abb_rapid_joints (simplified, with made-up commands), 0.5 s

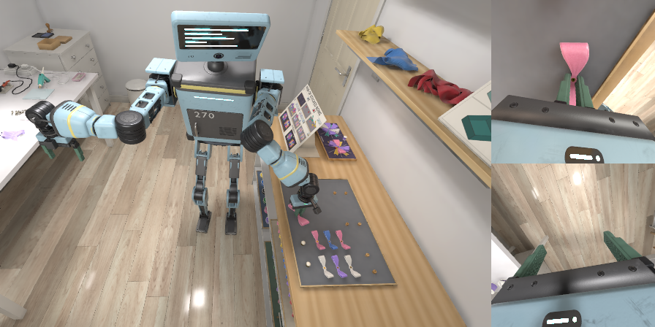R joints 108 -2 85 98 91 95 84, 376 -580 227, 0 0 -100, 0 100 0, 110. L joints 113 -15 128 101 -86 -53 108, 418 429 20, -1 0 -100, 25 -97 0, 12. Torso joints 459. Base. Camera 1105 131 969, -72 3 -69, -4 100 8
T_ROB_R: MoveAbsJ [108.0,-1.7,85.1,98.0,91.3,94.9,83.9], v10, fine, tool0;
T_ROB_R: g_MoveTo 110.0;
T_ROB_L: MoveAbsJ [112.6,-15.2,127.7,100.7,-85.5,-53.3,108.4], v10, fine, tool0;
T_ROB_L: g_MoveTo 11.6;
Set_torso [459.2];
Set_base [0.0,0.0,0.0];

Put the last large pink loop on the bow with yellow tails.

T_ROB_R: MoveAbsJ [107.9,-1.7,85.2,97.9,91.3,94.8,83.9], v10, fine, tool0;
T_ROB_L: MoveAbsJ [117.0,-16.0,126.3,104.0,-89.0,-55.2,108.0], v40, fine, tool0;
T_ROB_L: g_MoveTo 0.2;
Set_base [0.2,0.0,0.0];
